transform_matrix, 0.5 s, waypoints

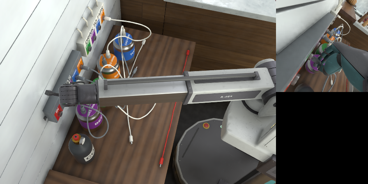R 721 426 1063, 10 20 -97, 28 -94 -17, 6, tips 14 35 121, 23 59 121, 6 53 123, -9 31 76, -18 32 68. Base. Camera 194 771 2155, 26 -42 -87, -85 -53 0
matrix: 0.953 0.284 0.103 0.721 0.259 -0.944 0.205 0.426 0.155 -0.169 -0.973 1.063; gripper: 0.006; thumb: 0.014 0.035 0.121; index: 0.023 0.059 0.121; middle: 0.006 0.053 0.123; ring: -0.009 0.031 0.076; little: -0.018 0.032 0.068
base: 0.000 0.000 0.000

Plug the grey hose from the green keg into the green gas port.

matrix: 0.954 0.282 0.103 0.721 0.257 -0.944 0.205 0.425 0.155 -0.169 -0.973 1.064; gripper: 0.000; thumb: 0.023 0.081 0.090; index: 0.020 0.038 0.114; middle: 0.002 0.024 0.106; ring: -0.008 0.029 0.069; little: -0.016 0.031 0.060
